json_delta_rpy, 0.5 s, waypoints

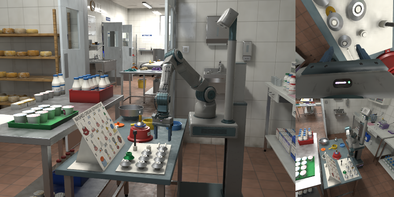R 329 456 93, 0 0 -100, 92 -38 0, 74. Base. Camera 230 2030 609, 11 -98 -18, -99 -12 0

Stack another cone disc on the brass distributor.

{"arm": {"position": {"x": 0.7, "y": 0.8, "z": -56.1}, "rotation": {"roll": 0.3, "pitch": 0.0, "yaw": -0.4}}}
